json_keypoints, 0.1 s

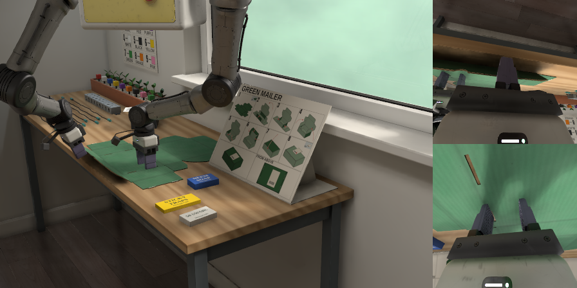R 210 141 795, 0 0 -100, 62 78 0, 50. L 171 378 821, 27 -20 -94, 61 79 1, 0. Base. Camera -1323 -676 1421, 89 32 -31, 33 -94 -3
{"right": {"points": [210.2, 140.6, 914.9, 188.4, 113.2, 794.9, 231.9, 168.1, 794.9]}, "left": {"points": [138.5, 402.4, 934.3, 177.4, 386.1, 821.5, 165.3, 370.2, 821.4]}, "base": [0.0, 0.0, 0.000]}

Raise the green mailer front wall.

{"right": {"points": [209.1, 138.9, 907.9, 187.8, 111.6, 787.8, 230.5, 167.0, 788.0]}, "left": {"points": [163.8, 383.3, 954.6, 194.9, 372.1, 838.8, 182.5, 356.1, 838.8]}}
